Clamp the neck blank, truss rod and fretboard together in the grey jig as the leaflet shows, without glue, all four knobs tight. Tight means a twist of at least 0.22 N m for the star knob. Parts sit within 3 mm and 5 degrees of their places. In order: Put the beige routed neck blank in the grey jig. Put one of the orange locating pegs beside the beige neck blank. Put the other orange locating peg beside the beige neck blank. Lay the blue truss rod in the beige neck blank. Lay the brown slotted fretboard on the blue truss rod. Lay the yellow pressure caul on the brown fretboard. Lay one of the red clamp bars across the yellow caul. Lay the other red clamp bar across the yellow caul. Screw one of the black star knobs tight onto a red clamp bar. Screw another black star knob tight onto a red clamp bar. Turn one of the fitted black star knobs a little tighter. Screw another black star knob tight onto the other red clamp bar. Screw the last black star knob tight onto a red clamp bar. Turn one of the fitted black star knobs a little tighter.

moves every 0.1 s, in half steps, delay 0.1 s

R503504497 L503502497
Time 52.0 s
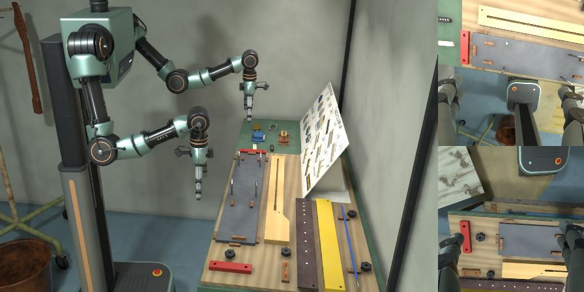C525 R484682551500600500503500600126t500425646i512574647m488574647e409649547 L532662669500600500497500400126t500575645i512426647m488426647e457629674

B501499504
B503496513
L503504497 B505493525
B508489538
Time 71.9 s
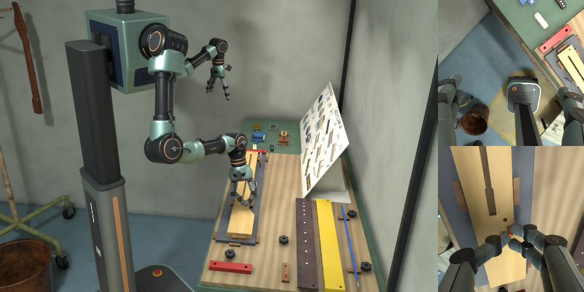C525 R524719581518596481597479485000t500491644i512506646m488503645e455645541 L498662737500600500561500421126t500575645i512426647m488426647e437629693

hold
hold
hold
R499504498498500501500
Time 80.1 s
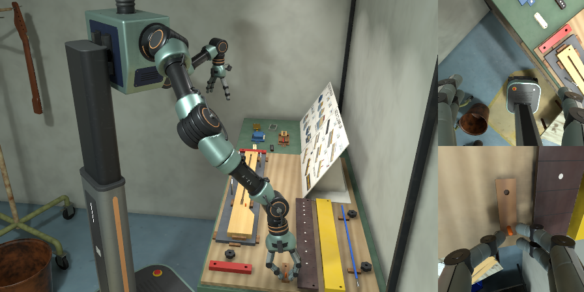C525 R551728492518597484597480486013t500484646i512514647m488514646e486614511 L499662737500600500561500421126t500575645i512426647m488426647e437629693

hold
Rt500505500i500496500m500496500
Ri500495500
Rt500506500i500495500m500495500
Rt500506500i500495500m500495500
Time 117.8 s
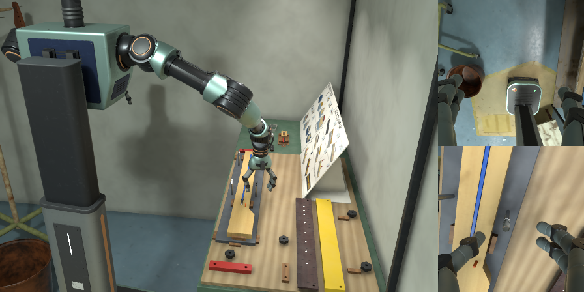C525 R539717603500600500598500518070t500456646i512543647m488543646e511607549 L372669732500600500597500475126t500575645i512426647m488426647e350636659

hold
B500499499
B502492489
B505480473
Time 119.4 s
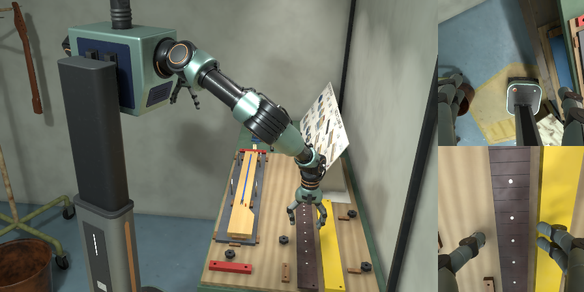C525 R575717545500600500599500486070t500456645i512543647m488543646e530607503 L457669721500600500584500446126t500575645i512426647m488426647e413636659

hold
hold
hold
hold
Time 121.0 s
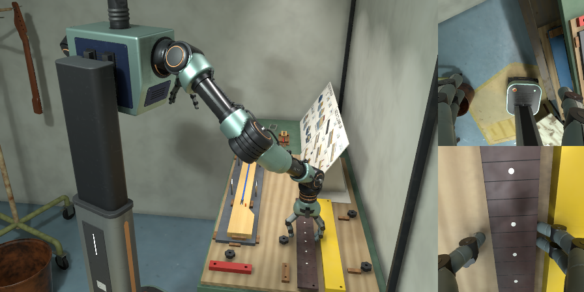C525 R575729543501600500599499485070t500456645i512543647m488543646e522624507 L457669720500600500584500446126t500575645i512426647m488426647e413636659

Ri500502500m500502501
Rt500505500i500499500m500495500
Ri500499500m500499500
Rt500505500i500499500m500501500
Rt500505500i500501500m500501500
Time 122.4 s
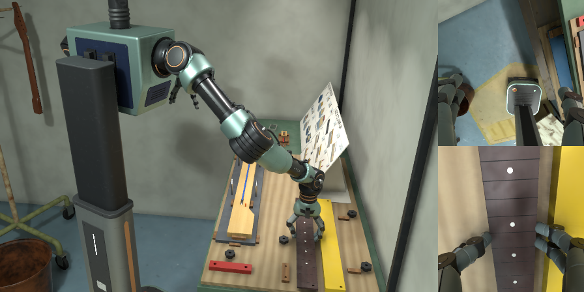C525 R575729542500600500599500485056t500466645i512539646m488539646e522623506 L457669720500600500584500446126t500575645i512426647m488426647e413636659

R498470501
R497474500
R497486500
hold
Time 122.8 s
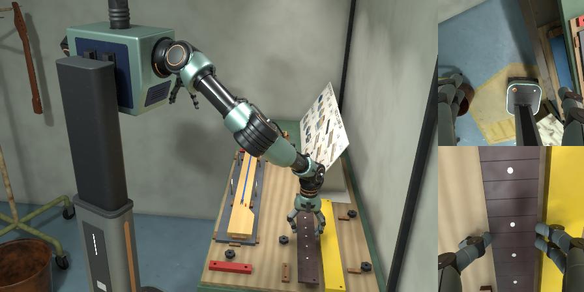C525 R575724543500600500599500485056t500466645i512539646m488539646e525617504 L457669720500600500584500446126t500575645i512426647m488426647e413636659

hold
R490488488
R478478482
R466474502
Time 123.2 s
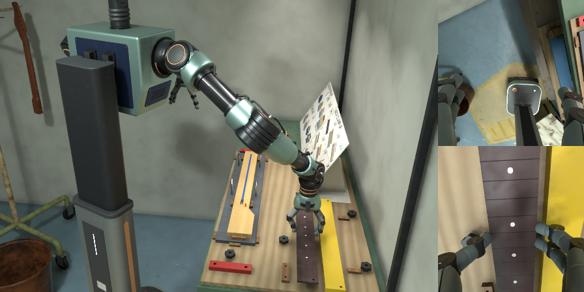C525 R573721541500600500599500485056t500466645i512539646m488539646e527611502 L457669720500600500584500446126t500575645i512426647m488426647e413636659

R457476532
R455474565 L497502500
R455472588
R457472596
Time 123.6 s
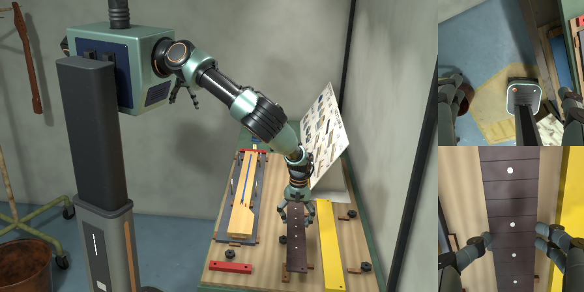C525 R565717550500600500599500485056t500466645i512539646m488539646e529606501 L457669720500600500584500446126t500575645i512426647m488426647e413636659

R457472599
R460474597
R460474597
R460474597
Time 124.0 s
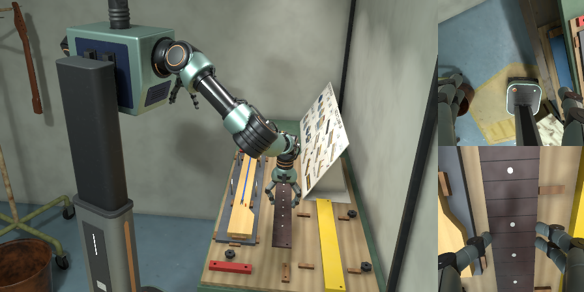C525 R556710573500600500599500485056t500466645i512539646m488539646e522623507 L457669720500600500584500446126t500575645i512426647m488426647e413636659

R461474598
R459478602
R459482602499500498500
R458488601
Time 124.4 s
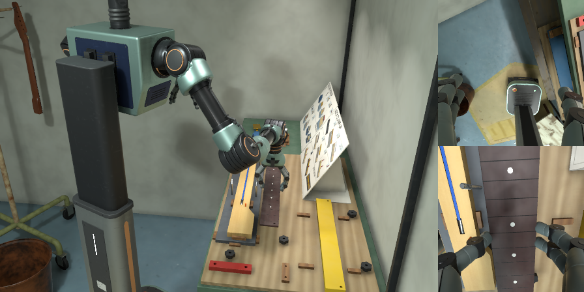C525 R548705594501600500599499485056t500466645i512539646m488539646e511643523 L457669720500600500584500446126t500575645i512426647m488426647e413636658

R456494602
R458498601
R459500602
R461502601
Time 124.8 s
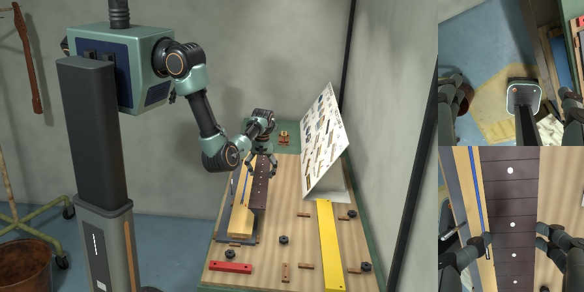C525 R540705613501600499599499485056t500466645i512539646m488539646e501654542 L457669720500600500584500446126t500575645i512426647m488426647e413636658

R460506600
R460508597
R463514591
R473534568
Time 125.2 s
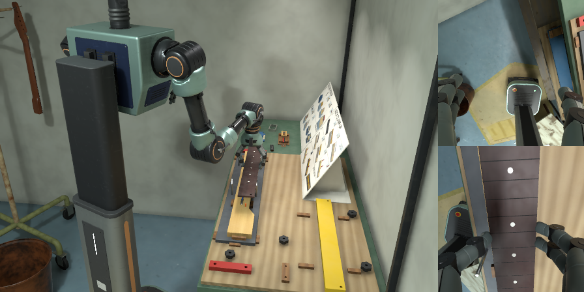C525 R531707637501600499599499485056t500466645i512539646m488539646e488656570 L457669720500600500584500446126t500575645i512426647m488426647e413636658

R484554541
R493558516
R498548504
R497528497
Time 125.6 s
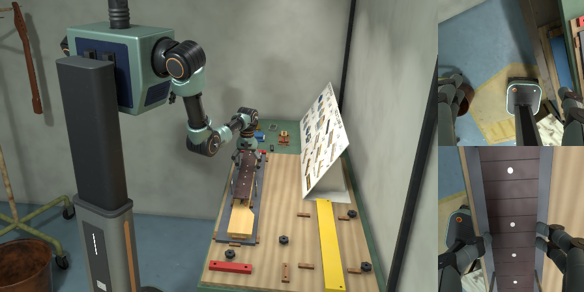C525 R529717643501600499599499485056t500466645i512539646m488539646e486655576 L457669720500600500584500446126t500575645i512426647m488426647e413636658

R497510497
R499502498
hold
hold
R500504497
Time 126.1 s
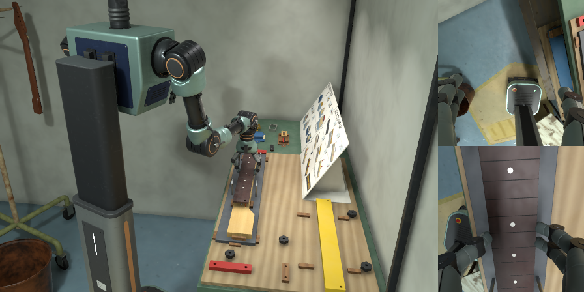C525 R529719643501600499599499485056t500466645i512539646m488539646e486655576 L457669720500600500584500446126t500575645i512426647m488426647e413636658

R500506497
hold
hold
hold
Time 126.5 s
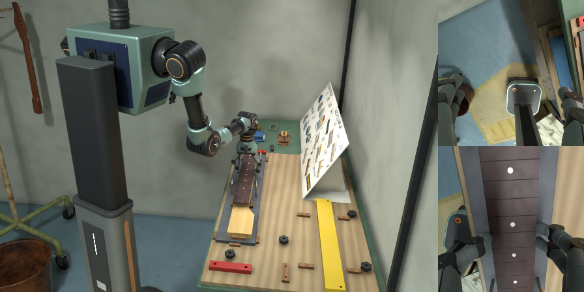C525 R529720643501600499599499485056t500466645i512539646m488539646e486655576 L457669720500600500584500446126t500575645i512426647m488426647e413636658

hold
hold
R500502497
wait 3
R499506498
R499510498
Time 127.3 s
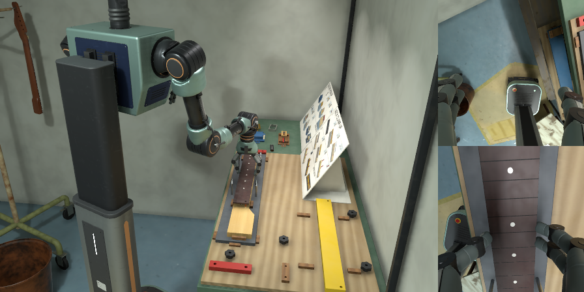C525 R529720643501600499599499485056t500466645i512539646m488539646e486655576 L457669720500600500584500446126t500575645i512426647m488426647e413636658

R499508498
hold
hold
hold
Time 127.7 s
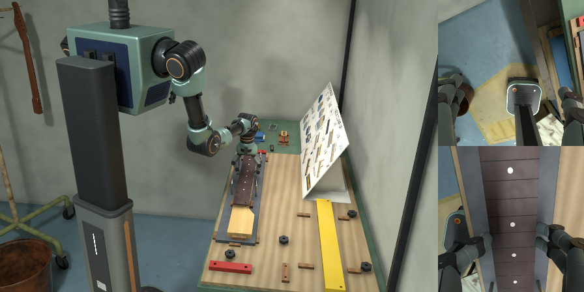C525 R529721643501600499599499485056t500466645i512539646m488539646e486655576 L457669720500600500584500446126t500575645i512426647m488426647e413636658

hold
R500506497
R500510497
R500512497
R499510498
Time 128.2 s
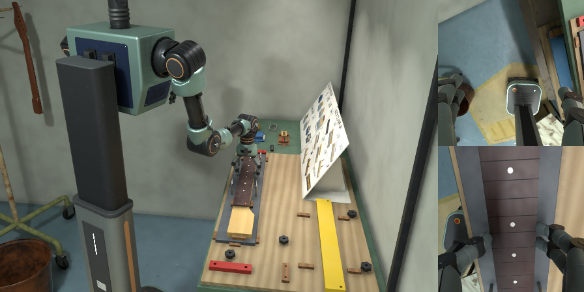C525 R529723643501600499599499485056t500466645i512539646m488539646e486655576 L457669720500600500584500446126t500575645i512426647m488426647e413636658

R499506498
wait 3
Rt500517496i500486498m500486498
Rt500506499i500495500m500495500
Rt500499500i500501500m500501500
Rt500498500i500502500m500502500
R499504498t500497500i500503500m500503500
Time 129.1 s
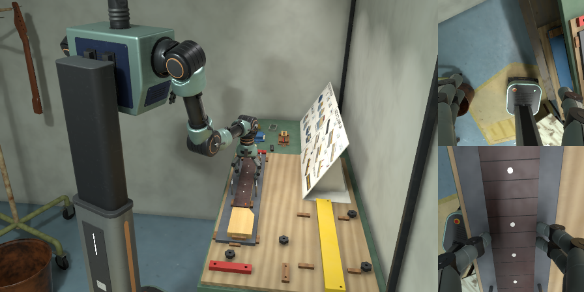C525 R529723643501600500599499485060t500464645i512541646m488541647e486655576 L457669720500600500584500446126t500575645i512426647m488426647e413636658

Rt500496500i500504500m500504500
Rt500491500i500505500m500505500
Rt500493500i500503500m500503500
Ri500499500m500499500
